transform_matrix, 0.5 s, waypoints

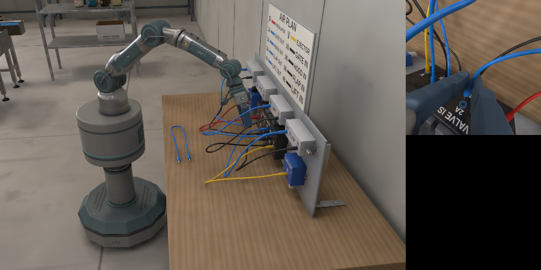R 688 -406 911, 28 -31 -91, -10 93 -35, 10. Base. Camera 487 -1783 1663, 1 87 -50, 100 -1 -1
matrix: -0.954 -0.097 0.283 0.688 -0.187 0.932 -0.310 -0.406 -0.234 -0.348 -0.908 0.911; gripper: 0.010
base: 0.000 0.000 0.000

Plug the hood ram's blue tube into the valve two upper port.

matrix: -0.954 -0.096 0.285 0.693 -0.186 0.933 -0.309 -0.405 -0.236 -0.348 -0.907 0.911; gripper: 0.000
